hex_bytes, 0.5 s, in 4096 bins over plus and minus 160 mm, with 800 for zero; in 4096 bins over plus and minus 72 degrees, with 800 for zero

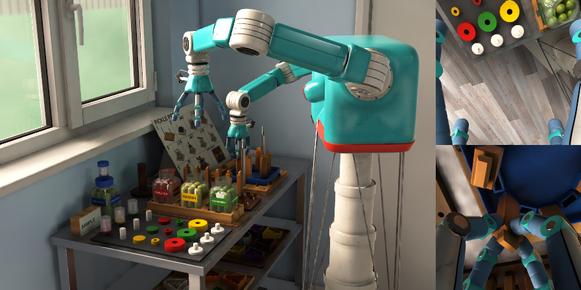R 70 621 2080, 0 100 1, 9 1 -100, 18, tips 0 -15 122, 12 0 121, 0 16 122, -12 0 121. L -58 363 1611, 0 100 0, 5 0 100, 126, tips 0 73 123, 73 0 123, 0 -73 123, -73 0 123. Base. Camera 732, 0 27 96, 100 1 0

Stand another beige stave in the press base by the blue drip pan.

8058048068007FB800CA28006CF8989618008DA8009968EF6968008DE800800800800800800000800800800800800800800800800800800800800800800
